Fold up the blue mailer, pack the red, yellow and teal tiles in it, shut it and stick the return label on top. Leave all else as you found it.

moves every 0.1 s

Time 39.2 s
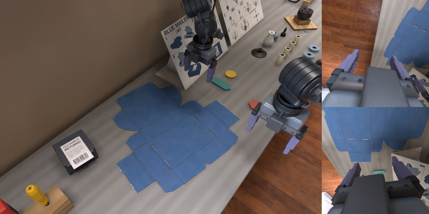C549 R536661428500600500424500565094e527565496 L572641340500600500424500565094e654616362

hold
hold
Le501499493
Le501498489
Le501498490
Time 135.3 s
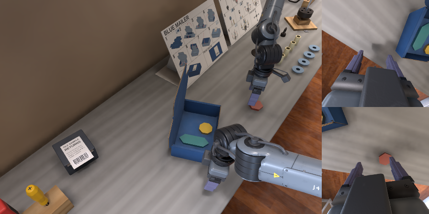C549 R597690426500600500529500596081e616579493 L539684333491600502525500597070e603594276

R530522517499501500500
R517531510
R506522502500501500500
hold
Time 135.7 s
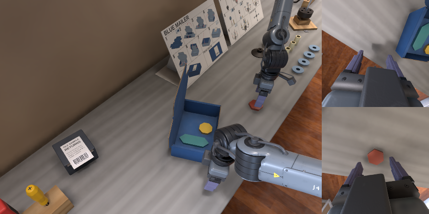C549 R607700431500600500530500595081e620579493 L539684333491600502524500597070e603594276

hold
R499500501
R500502500
R501510499500501500500e496505495
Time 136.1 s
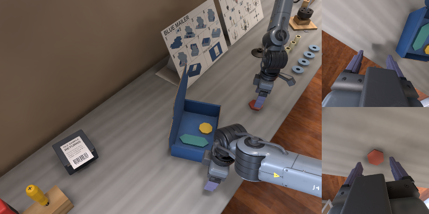C549 R606700431500600500531500595081e620580492 L539684333491600502525500597070e603594276

R503518499500503500500e496509491
R503522498500503500500
R504521498500503500460
R502515499500502500460
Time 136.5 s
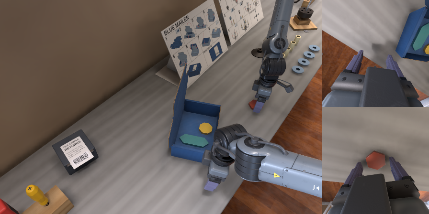C549 R608709431500600500535500594081e619584487 L539684333491600502525500597070e603594276

R501508500500501500460
R500503500
R500501500
R500500500500500500460
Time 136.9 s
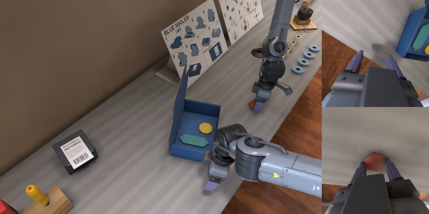C549 R608711431500600500536500593058e619585486 L539684333491600502525500597070e603594276

R500500500500500500490
R500500500500500500490
R500500500500500500490
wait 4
R495480499
R489462497500499500500e499483519
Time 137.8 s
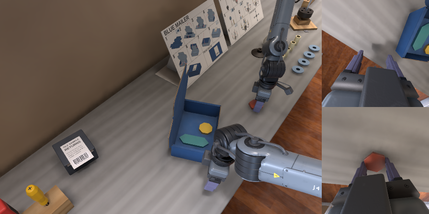C549 R607708430500600500536500593054e619584488 L539684333491600502525500597070e603594276

R476461494e493487514
R464469489500498500500e488495505
R457473486500498500500e485501498
R456475486500498500500e483505494
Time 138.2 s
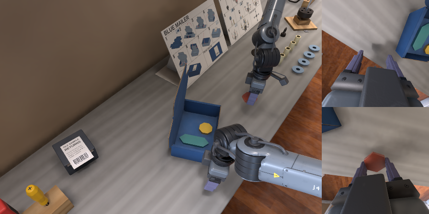C549 R593693426499600500533500594054e615580491 L538684333491600502524500597070e603594276

R456480486500498500500e481508489
R455485486500498500500e478511484
R453490485500498499500e474512479
R452495485500498499500e471512476
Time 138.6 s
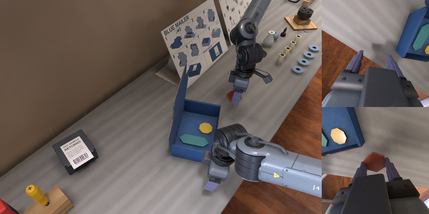C549 R574686420500600500530500595054e605585485 L539684333491600502524500597070e603594276

R451498485500498500500
R450500485500498500500
R450500484500498500500
R451500484500498500500
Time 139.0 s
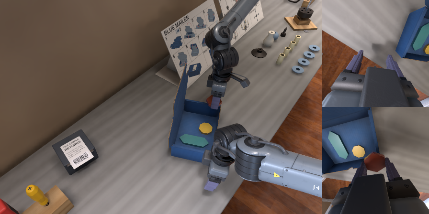C549 R552686413500600500528500596054e592589473 L539684333491600502525500597070e603594276

R456504486500498500500
R462511489500498501500e471499474
R473523492e478500476
R483534495e486503475
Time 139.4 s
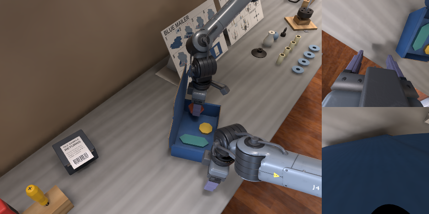C549 R535691408500600500525500597054e580589461 L538684333491600502525500597070e603594276

R493544498500500500500e492505472
R498546500e494506469
R501533500
R501517500500500501513
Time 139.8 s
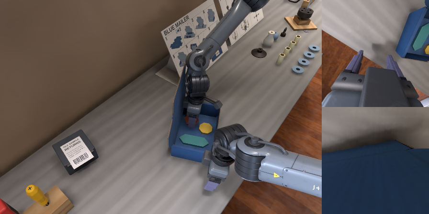C549 R533708407501600500525500597054e577591449 L539684333491600502524500597070e603594276

R500507501
hold
hold
hold
hold
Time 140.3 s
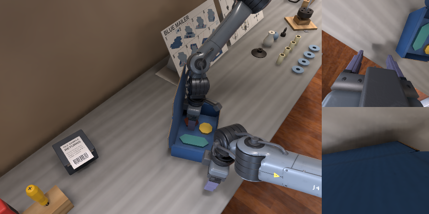C549 R533710407500600500525500597067e577591447 L539684333491600502525500597070e603594276

hold
hold
R500482500 L481499511509496496460
R500463500501500501500 L464497521518492492460
R497455505502500506500 L457497528523490490460
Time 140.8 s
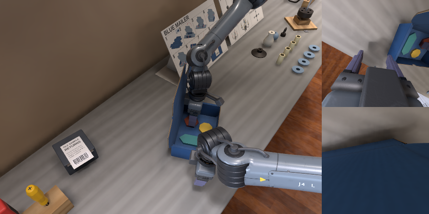C549 R533700408498600501525500597067e578591454 L528683339498598519516481597070e603600290

R499455503503500511500e513493540 L455497526524489489500
R508466505504500515500e516491540 L454498522524489488500
R518480512504500517469 L452499518524490489460
R528493516504500516500 L456499515522491490460
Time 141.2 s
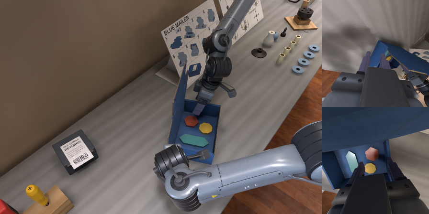C549 R538687411475597506525500597067e585587471 L508683348507584554495446584030e578603308

R531501516504500515500 L464501512519492492470
R526506516504500514500 L472501513516493493500
R513518515504500515500 L490501525510495495500
R497530512504500516500e479504478 L506501535504498498500
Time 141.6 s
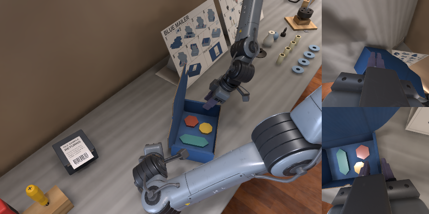C549 R546691417458590511525499597036e585583478 L498682355509571570484432571006e557597308

R485537509503500512500e486512469 L512502526501499499500
R478537506501500507500e496515470 L505501508
R483527502
R493515502500500500473
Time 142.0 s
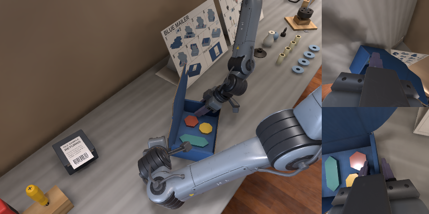C549 R539707420447584513525500597036e582588466 L501683361509570570483431571000e560599312

R500509503501500499500
R501505501
R501504500501500500500
hold
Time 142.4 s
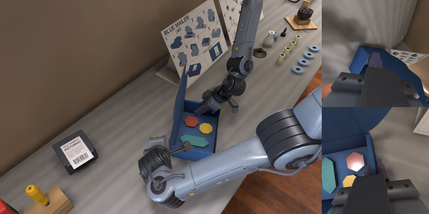C549 R539708421448585514525499597014e582589465 L501683362509570571482431571000e560599312

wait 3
R501504500501500501496
R501504500501500501504
hold
hold
Le498499495
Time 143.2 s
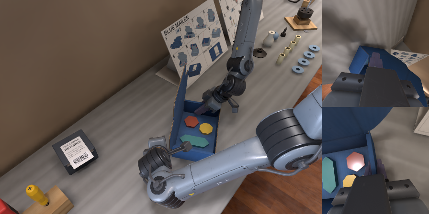C549 R539707421448584514524499597013e582589465 L501683362509570571483431571000e560599312

Le496498489
Le495497485
Le494497485
Le494497485
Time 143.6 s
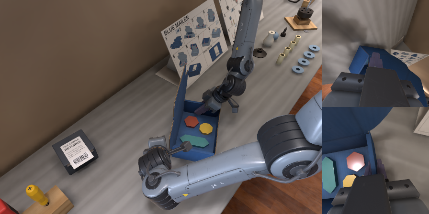C549 R539707421448584514524499597013e582589465 L501683362509570570483431571000e558598306

Le494496486
Le494496486
Le494496486
Le493495486
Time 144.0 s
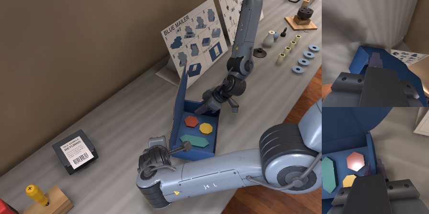C549 R539708421448584514524499597013e582589465 L501683362509570570482431571000e556596300

Le493495487
hold
L500500499
hold
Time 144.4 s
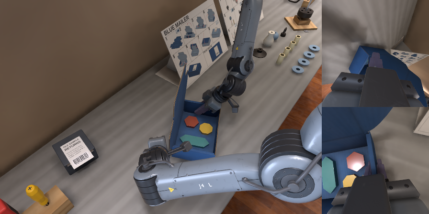C549 R539708421448584514524499597013e582589465 L501683362509570571482431571000e554595296

hold
L510500496499499502500
L519501493497498504500
L523501491496498506500
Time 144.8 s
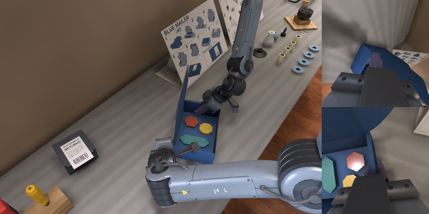C549 R539708421448584514524499597013e582589465 L506683360505573569484433572000e562597293

L518500492495499508500
R501504500 L519501493494498510500
L520500495493498512500e543501481
L519500498493498511500
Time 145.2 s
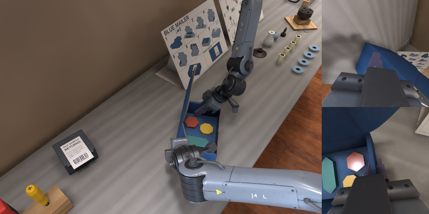C549 R539708420448584513522499597013e582589465 L513683357490579561492438578000e580599285

L515501500494498509500
L513501503495498508500
L513501503495498508500
L513501506495497509500
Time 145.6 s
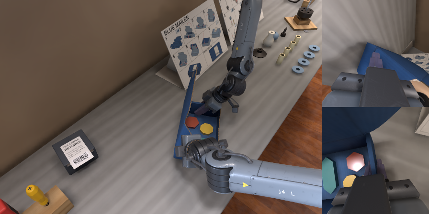C549 R539708420448584512522500598013e582589465 L517683358479581555496443582000e592598283

L513501509495497510500
L512501511495497510500
L511501511494497509500
L509502513494496509500
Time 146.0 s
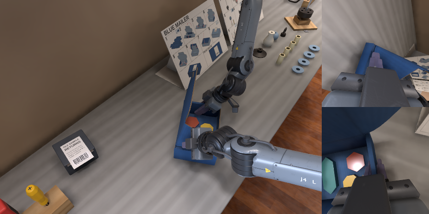C549 R539708420448584512522500598014e582589465 L521683362462581545500451587000e602598284

L506502516495496509500
L505501517496496509500
L503501518496496509500
L500501521497498506500
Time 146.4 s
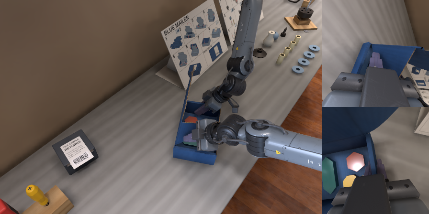C549 R539708421448584513523499597014e582589465 L522683369449578537500457590000e608599291

R501504501 L496501524
L491500524
L489501522
L484501518
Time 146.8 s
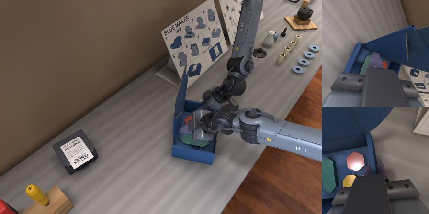C549 R539708421448584514524499597013e582589465 L518683378448577537500457590000e605601298

L484501514
L499500507
L518500501500500500536
L534502491498501500500
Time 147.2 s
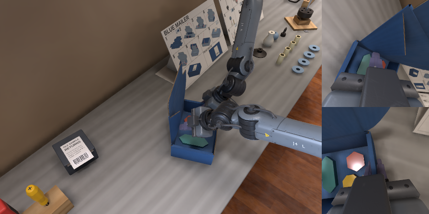C549 R539708421448584514525499597013e583589465 L519683380449577537500457590000e604602301

L541503481495502501500
L535508467488506502500e515491475
L522514460481510504500e502494477
L504525467477512505500e489502495
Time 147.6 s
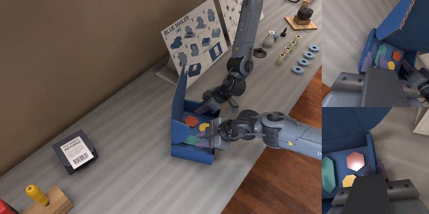C549 R539708421448584514525499597013e583589465 L533686368449581528510473596022e611598292

L494535482476511505500e478509515
L482541495483508504500
L478541501491504501500
L484529502496502500500
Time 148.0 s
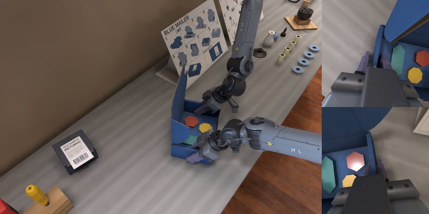C549 R539708421448584514525499597013e582589465 L526705364447584513523500597036e599603301

L494516501499501500474
L501509498499500500500
L501505498
L501505498499500500500
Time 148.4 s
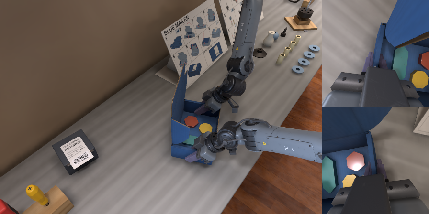C549 R539708421448584514525499597013e582589465 L525708364447584512523501597014e597603305

L501504498
L501504499499500501495
hold
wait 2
R501500500500500500500
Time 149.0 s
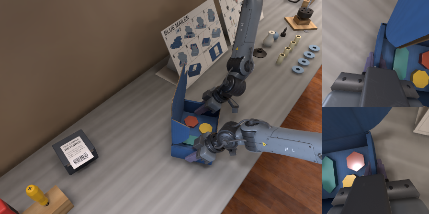C549 R539708421448584514525499597013e583589465 L525708364447584512524501597014e597603305

hold
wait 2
R500501500500500500517
R501502499501500501500
R501503499
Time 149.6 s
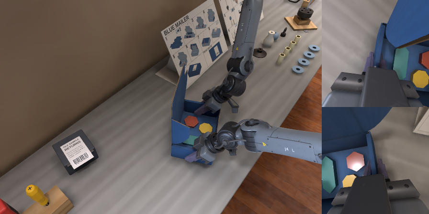C549 R539708421448584514525499597025e583589465 L525708364447584512524501597014e597603305

hold
hold
hold
R500501499
R499499499
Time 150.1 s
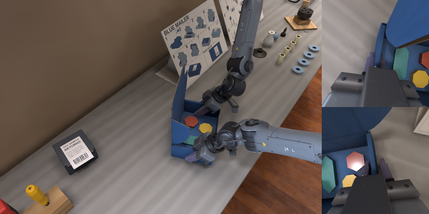C549 R539708421448584514524499597030e583589465 L525708364447584512524501597014e597603305

R503491498497500500500
R513474494488502497500
R520461496481503494500e509474549
R517460502478503493500e512469552
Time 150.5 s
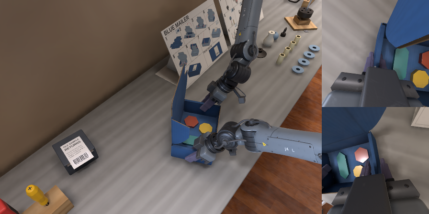C549 R545696419454589498528516595030e585583477 L525708364447584512524501597014e597603305

R507466512477503492470
R497474526477503492500
R488480536477503492500
R482484540477502492500e508470527
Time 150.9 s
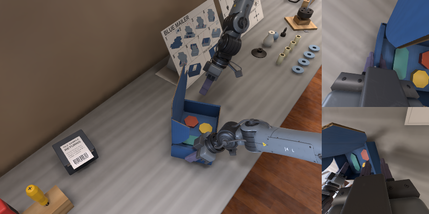C549 R543685431464588469535543583029e592569496 L525708364447584512524501597014e597603304

R475489538477502492500e500478515
R467494532477503492500e492491502
R463498524478503492500
R460500514480502493500
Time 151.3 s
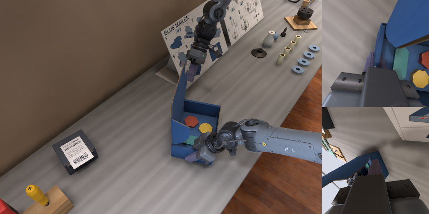C549 R528683444471577443545563563000e589564498 L525708364447584512524501597014e597603305

R465501499483502494500
R478501476490501496500
R491501466496500498500
R497501479
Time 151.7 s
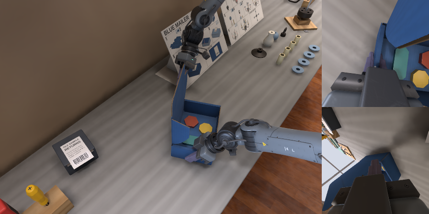C549 R519683434475570433549569554000e582570489 L525708364447584512524501597014e597603305

R500500495
R501500501
hold
hold
R508500498502501502500
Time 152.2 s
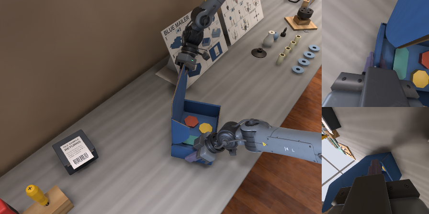C549 R519683434475570433549569554000e581570489 L525708364447584512524501597014e597603305

R516500495505501503500e510495512
R520501496507501504500
R519500497508501505500
R521501496510502505500
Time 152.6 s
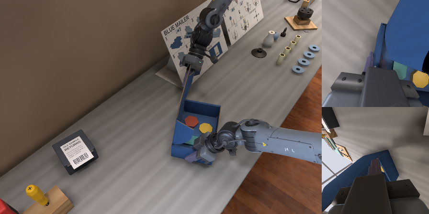C549 R525683433470574440546567559000e587568494 L525708364447584512524501597014e597603304

R521501495511502506500 L501504499
R518500494510502506500
R515500493509502505500
R511501492509502505500
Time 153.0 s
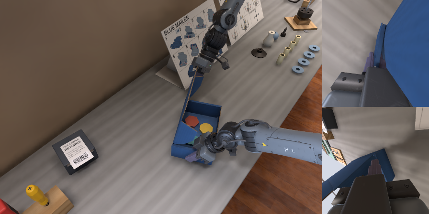C549 R533683431460580455542560568000e593568497 L525708364448584513526501597014e597603304

R510501491508502505500
R509501489508502505500
R507501487509503506500e500509493
R506501485510503506500
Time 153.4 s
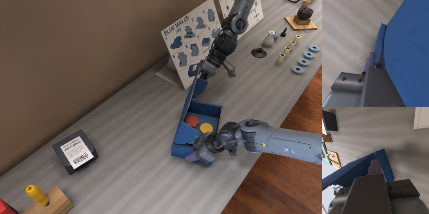C549 R535683427451581468541554574000e595571496 L525708364448584513526501597014e597603304

R505501485509503506500
R502501484509504506500
R499501483509504506500
R496501482508504506500
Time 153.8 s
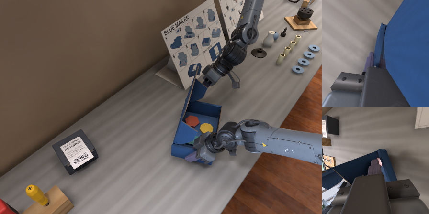C549 R535683421442580483541547578000e594577490 L525708364448584513526501597014e597603304

R495501483508504505500
R490500483505502503500
R484500481
R481500482e487504486
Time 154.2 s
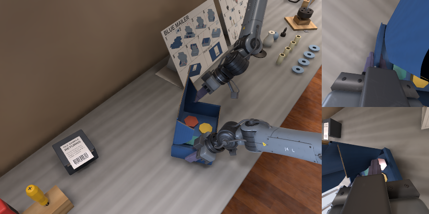C549 R531683414438578491542543580000e592583482 L525708364447584512524501597014e597603305

R480500486e487502488
R477500491e489501491 L501504500
R479500495e491501493
R495499494e497502496
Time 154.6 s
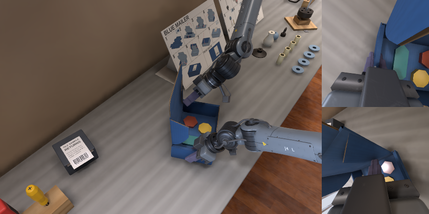C549 R523683410438578491542543580000e587584478 L525708364448584511523501597014e597603305

R515499491500500500540e503503498
R532499489500498500540e508503501
R538496492502495500540e508500505
R528486495505488498540e500490514
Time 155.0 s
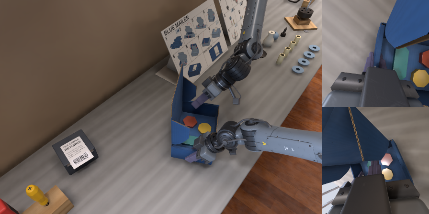C549 R532682407438578490540542581000e590584479 L525708364447584511523501597014e597603305

R511476497508480496539e491480521
R500471500510475495500e487473524
R500470499511474495500e486472522
R499469500511474495500e485472518
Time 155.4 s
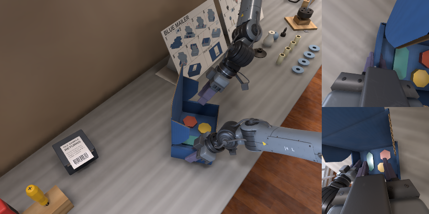C549 R537670405448584482510528596044e585574488 L525708364447584511523501597014e597603305

R499469500511473494500e484473514
R499469500511473494500e481475509
R499470501511473495500e478476504
R496471502511473495500e474476499
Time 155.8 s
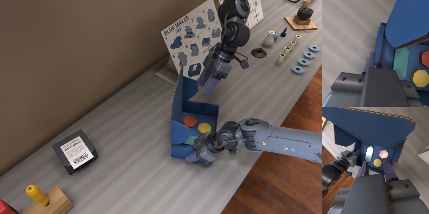C549 R537657405463590478473512595044e577563492 L525708364447584511523501597014e597603305

R494471502511473494500e469476493
R490473504511474494500e467475489
R486474505512474494500
R483475506512473494500
